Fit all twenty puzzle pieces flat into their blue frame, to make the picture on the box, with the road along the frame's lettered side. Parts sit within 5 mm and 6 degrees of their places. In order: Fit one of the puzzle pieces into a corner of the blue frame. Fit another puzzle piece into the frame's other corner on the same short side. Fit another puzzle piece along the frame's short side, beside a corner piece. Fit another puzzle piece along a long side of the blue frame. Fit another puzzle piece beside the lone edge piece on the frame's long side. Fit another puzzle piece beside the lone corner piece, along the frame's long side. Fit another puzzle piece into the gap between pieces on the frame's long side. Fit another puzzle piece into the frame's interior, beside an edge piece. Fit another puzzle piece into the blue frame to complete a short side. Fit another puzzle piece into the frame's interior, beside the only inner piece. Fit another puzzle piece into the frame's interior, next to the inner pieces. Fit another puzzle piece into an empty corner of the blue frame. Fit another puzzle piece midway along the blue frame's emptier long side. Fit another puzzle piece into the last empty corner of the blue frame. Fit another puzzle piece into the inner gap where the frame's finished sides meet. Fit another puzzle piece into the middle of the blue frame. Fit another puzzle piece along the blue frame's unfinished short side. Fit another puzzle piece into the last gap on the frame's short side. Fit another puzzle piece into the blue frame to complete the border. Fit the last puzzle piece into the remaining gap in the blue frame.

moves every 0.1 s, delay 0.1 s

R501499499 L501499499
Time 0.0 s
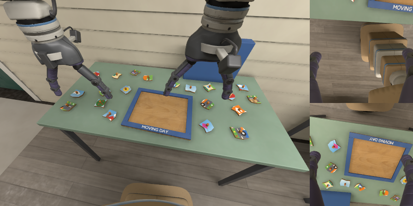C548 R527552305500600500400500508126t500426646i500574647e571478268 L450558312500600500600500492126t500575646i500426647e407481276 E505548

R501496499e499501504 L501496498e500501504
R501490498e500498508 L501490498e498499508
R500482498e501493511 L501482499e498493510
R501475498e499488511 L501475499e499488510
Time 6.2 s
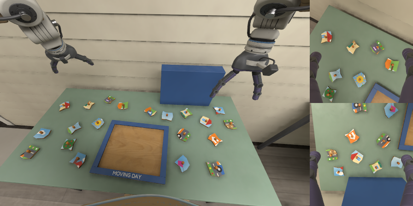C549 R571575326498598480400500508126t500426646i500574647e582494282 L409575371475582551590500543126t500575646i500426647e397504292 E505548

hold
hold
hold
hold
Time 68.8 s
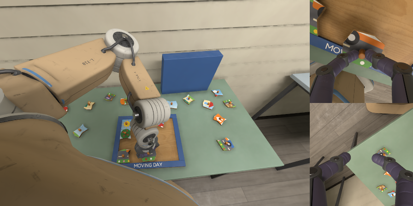C552 R602574257500600500415500552034t500475646i500525646e621491207 L493638290500600500585500552007t500513646i500489647e477544334 E531552

B479530486
B485521490
B492511495
hold
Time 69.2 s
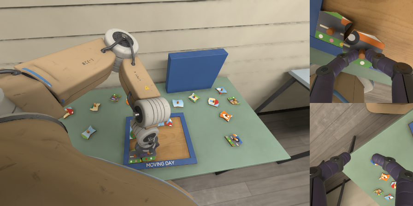C552 R602574257500600500415500552034t500475646i500525646e619491207 L493638290500600500585500552007t500513646i500489647e476544334 E531552

hold
hold
hold
hold
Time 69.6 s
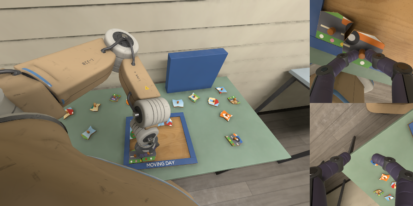C552 R602575257500600500415500552034t500475646i500525646e617491206 L493638290500600500585500553007t500513646i500489647e474544333 E531552

hold
hold
hold
L499500500
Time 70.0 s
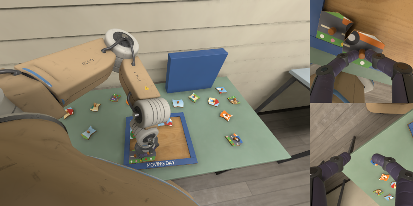C552 R602574257500600500415500552034t500475646i500525646e617491206 L493638290500600500585500552007t500513646i500489647e475544333 E531552

L498503500
L498505501
L498505501
L498504501
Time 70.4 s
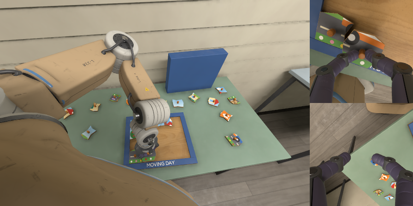C552 R602574257500600500415500552034t500475646i500525646e617491206 L493640291500600500585500552007t500513646i500489647e474546333 E531552

L498504501t500496499i500509496
L498505501
L498505501
L498505501
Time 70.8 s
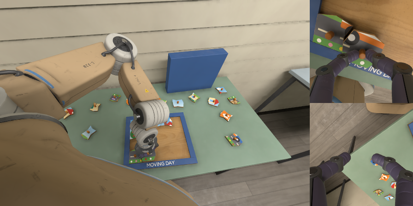C552 R602574257500600500415500552034t500475646i500525646e617491206 L492642291500600500585500553008t500514646i500490647e473547334 E531552

L499505501
L499505500
L499505499
L499504498
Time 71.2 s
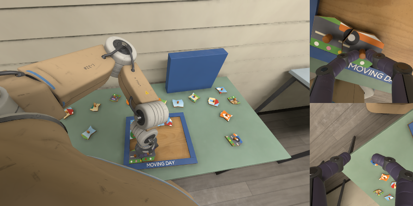C552 R602574257500600500415500552034t500475646i500525646e617491206 L492645292500600500585500552008t500514647i500490647e472550334 E531552

L498504498
L498504498
L498503499
hold
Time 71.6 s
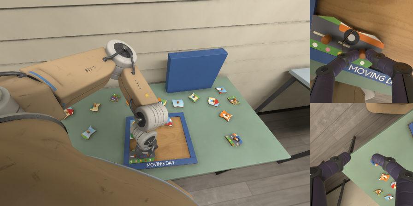C552 R602574257500600500415500552034t500475646i500525646e617491206 L492647291500600500585500553008t500514647i500490647e472552333 E531552

hold
Li500507497
Lt500498500i500503499
Lt500501500i500499500
Lt500503500i500497500
Lt500505500i500496500
Lt500512500i500486500
Lt500509499
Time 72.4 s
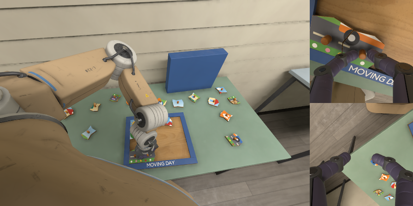C552 R602574257500600500415500552034t500475646i500525646e617491206 L492647291500600500585500552015t500518647i500486647e472552333 E531552

hold
Li500496500
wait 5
L499498499
L499493499
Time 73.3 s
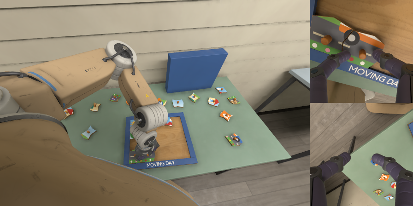C552 R602574257500600500415500552034t500475646i500525646e617491206 L492647291500600500585500552035t500526646i500475647e472552333 E531552

L499487500
L495481504500499500500
L489476510500497501500
L475481522500493501500
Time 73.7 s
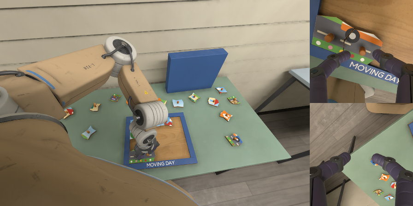C552 R602574257500600500415500552034t500475646i500525646e617491206 L491642292500600500585500553035t500526646i500475647e471548334 E531552

L461490535500488500500
L451497541500485500500
L445499542500484500500e410489508
L441499539500483500500
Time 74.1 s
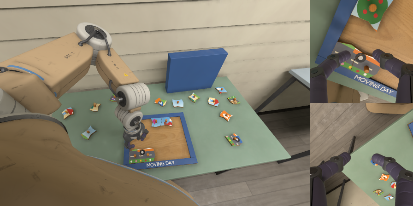C552 R602574257500600500415500552034t500475646i500525646e617491206 L478638304500600500576500565035t500526646i500475647e449543341 E531552

L441499534501482500500e407496482
L437499528501481501500e409501469
L433499524501481501500e415500457
L431499517500480500500e424497447
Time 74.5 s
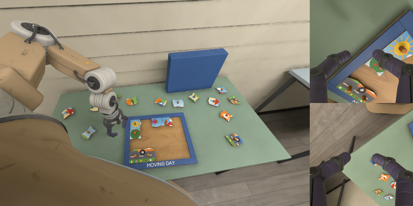C552 R602574257500600500415500552034t500475646i500525646e618491206 L453638319500600500558500582035t500526646i500475647e410540335 E531552

L430499511500480500500
L430499503501480500500
L431498496501480501500
L431498489501481501500
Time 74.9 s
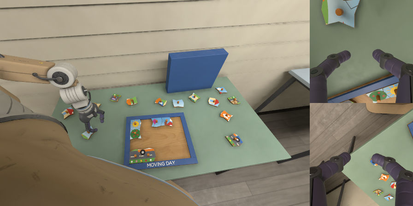C552 R602574257500600500415500552034t500475646i500525646e618491206 L425638324501600500533500594035t500526646i500475647e382540310 E531552

L432499483500481501500
L434499477500482501500e483499436
L436498474501483501500e490499439
L438498469501483501500e495496444
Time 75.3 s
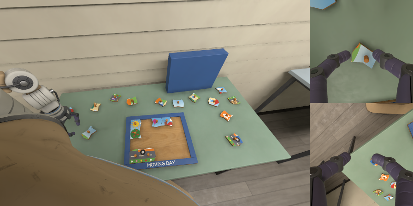C552 R602574257500600500415500552034t500475646i500525646e618491206 L398638319501600500507500600035t500526646i500475647e370539282 E531552

L442499466500484501500e499494453
L455499471500488501500e501495465
L471498480500492501500
L485498490
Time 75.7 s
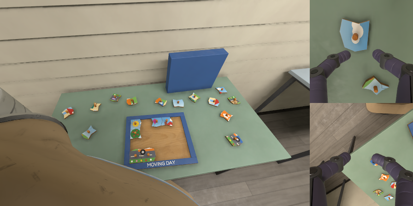C552 R602574258500600500415500552034t500475646i500525646e618491207 L374638306501600500485500599035t500526646i500475647e369538262 E531552

hold
L500499498
hold
hold
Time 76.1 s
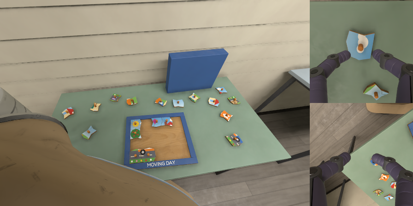C552 R602574258500600500415500552034t500475646i500525646e618491207 L370638304500600500482500598035t500526646i500475647e370537260 E531552

hold
L501498499
L502498499
hold
hold
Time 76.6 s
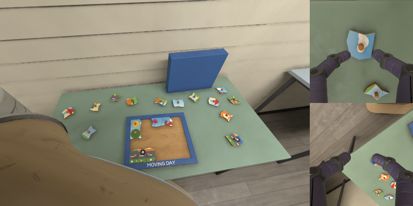C552 R602574258500600500415500552034t500475646i500525646e618491207 L371637304500600500482500598035t500526646i500475647e370537260 E531552

hold
L502510498t500496500i500505500
L504521498501499499500
L504525499t500496500i500506500
L503521499t500496500i500506500
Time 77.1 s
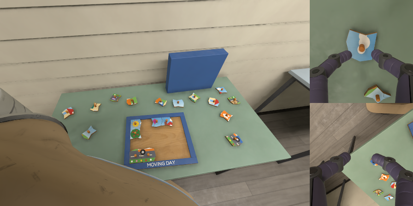C552 R602574258500600500415500552034t500475646i500525646e618491207 L372642304500600500482500598029t500523646i500478647e369539261 E531552

L502515499t500496500i500506500e501513501
L501507498t500496501i500506500e501509500
L500501498t500496501i500506500
Lt500495500i500506500
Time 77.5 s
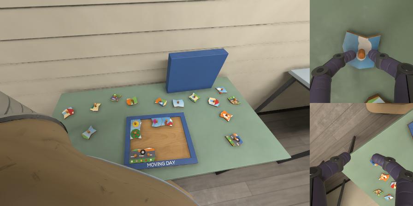C552 R602574258500600500415500552034t500475646i500525646e618491207 L372649304501600500481500598017t500518646i500485647e370544262 E531552

Lt500494500i500506500
Lt500494500i500506500
Lt500498499i500504498
Lt500496497i500508496
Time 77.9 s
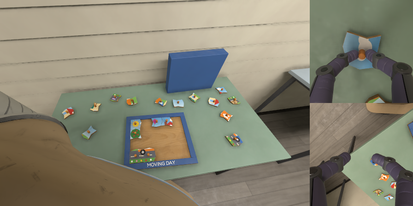C552 R602574258500600500415500552034t500475646i500525646e618491207 L372649304500600501481500598008t500514647i500489648e370544262 E531552

hold
Lt500493498i500509497
hold
hold
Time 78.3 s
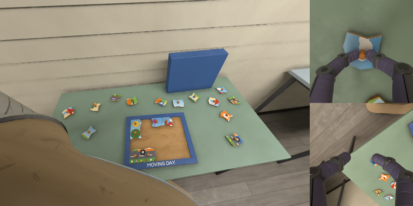C552 R602574258500600500415500552034t500475646i500525646e618491207 L372649304500600500481500598008t500514646i500490647e370544262 E531552

L500493499
L502486499
L509480501
L519476503499500501500
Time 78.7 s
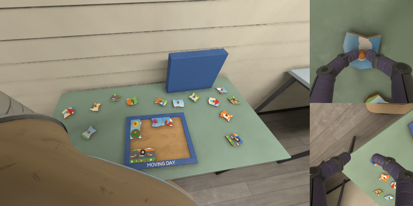C552 R602574258500600500415500552034t500475646i500525646e618491207 L373647304500600501481499598007t500513647i500489647e370543261 E531552

L537477509
L553483513500499500500e499502523
L563490516
L567495517
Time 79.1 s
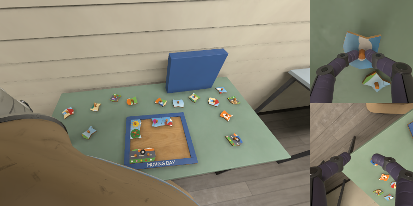C552 R602574258500600500415500552034t500475646i500525646e618491207 L386639307499600500480500598007t500513647i500489647e369540266 E531552

L567498517
L565499517
L566499517500499499500
L566499515
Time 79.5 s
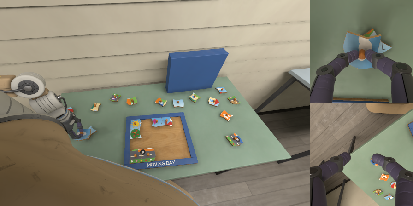C552 R602574258500600500415500552034t500475646i500525646e618491207 L413638315499600501481499598007t500513647i500489647e373541293 E531552

L567498515499498499500
L567498515e566500567
L567498516e567504553
L566499516e568504541
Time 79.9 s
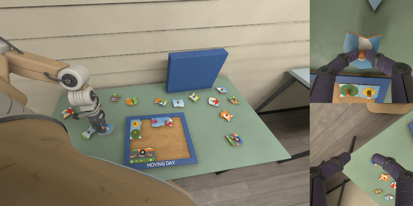C552 R602574257500600500415500552034t500475646i500525646e618491206 L440638322499600500479500598007t500513647i500489647e395540325 E531552

L566498516
L565498516500499500500
L566498516
L561499515501499499500
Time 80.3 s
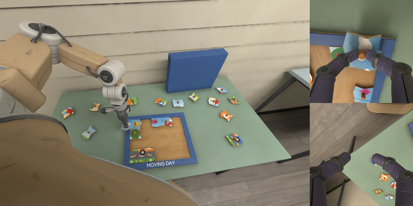C552 R602574257500600500415500552034t500475646i500525646e618491206 L467638328499600500478500598007t500513647i500489647e423541339 E531552

L545502511
L528505506
L513504503
hold
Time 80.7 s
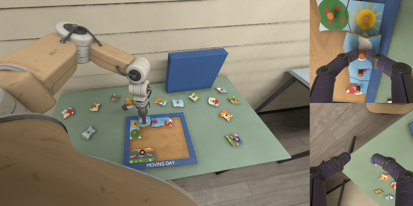C552 R602574257500600500415500552034t500475646i500525646e617491206 L486639333499600500477500597007t500513647i500489647e441543341 E531552

hold
hold
hold
hold
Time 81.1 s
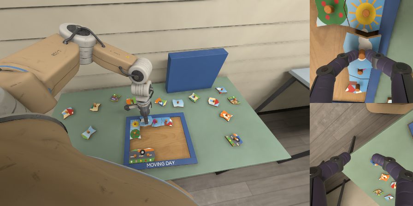C552 R602574257500600500415500552034t500475646i500525646e617491206 L488640334500600500477500597007t500513647i500489647e442543341 E531552

L498499499
L497499499
hold
hold
hold
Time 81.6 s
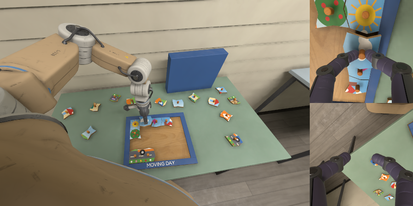C552 R602574257500600500415500552034t500475646i500525646e617491206 L487640334500600500477500597007t500513647i500489647e442543341 E531552

L500500499
L500502499
L500504499
L500505499500501500500
L500505499
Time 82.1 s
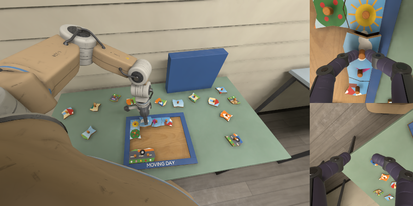C552 R602574257500600500415500552034t500475646i500525646e617491206 L487641334500600500477500597007t500513647i500489647e442544341 E531552

L499504499
L499504499
L499505499
L499505499
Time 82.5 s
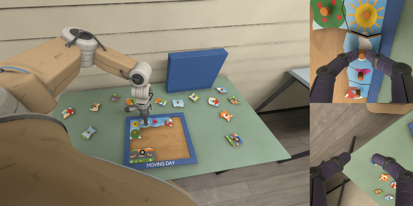C552 R602574257500600500415500552034t500475646i500525646e617491206 L487644334500600500478500597007t500513647i500489647e443545341 E531552

L499505500
L500504501
L499504501
hold
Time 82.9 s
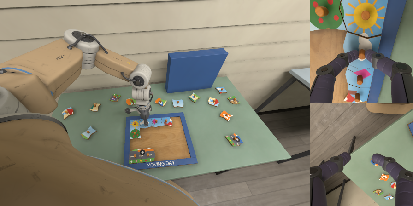C552 R602574257500600500415500552034t500475646i500525646e617491206 L487646334500600500478500597007t500513647i500489648e443547341 E531552

L499501499
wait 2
L499499499t500495498i500509496
Lt500498499i500504498
Lt500501500i500499500
L499498499t500502500i500497500
Lt500504500i500496500
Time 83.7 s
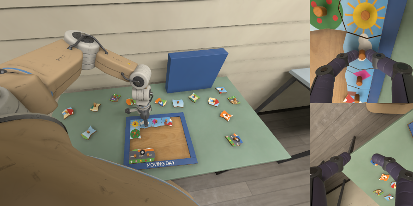C552 R602574257500600500415500552034t500475646i500525646e617491206 L487647334500600500478500597010t500515647i500488647e443548341 E531552

Lt500511499i500488499
L500497499i500487499
L500491499
L498485499t500502500i500495500e498487502
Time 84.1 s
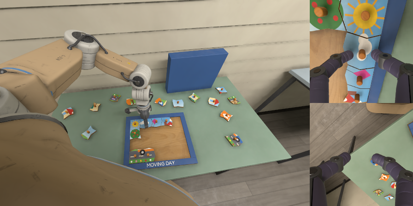C552 R602574257500600500415500552034t500475646i500525646e617491206 L487646334500600500478500598031t500525646i500478646e443547341 E531552

L492479501499500500500e492484502
L482476502
L465482505
L450493507
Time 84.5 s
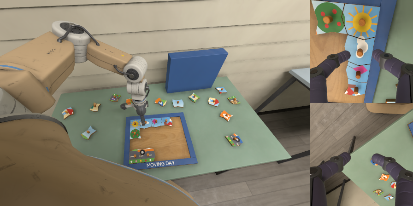C552 R602574257500600500415500552034t500475646i500525646e617491206 L482638335500600500478500598034t500526646i500475646e438542341 E531552

L439498509
L438499509
L437499510
L438499509
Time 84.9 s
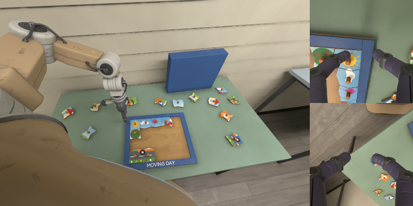C552 R602574257500600500415500552034t500475646i500525646e618491206 L458637339500600499478501598034t500526646i500475647e416540337 E531552

L437499509
L438499508500501500500
L438499509
L438499509501501501500
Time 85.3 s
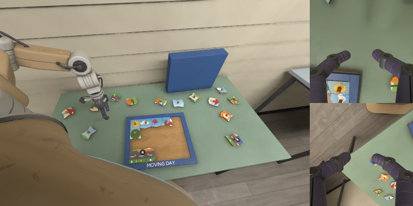C552 R602574257500600500415500552034t500475646i500525646e618491206 L433638343501600499479501598034t500526646i500475647e394539324 E531552

L438498509
L439498509
L439498508
L438499508
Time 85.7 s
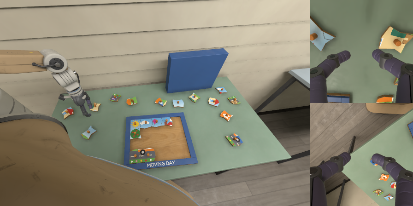C552 R602574257500600500415500552034t500475646i500525646e618491206 L407638347500600499479501598034t500526646i500475647e382539311 E531552

L437498509
L438498509
L440498509
L445499508501501501500
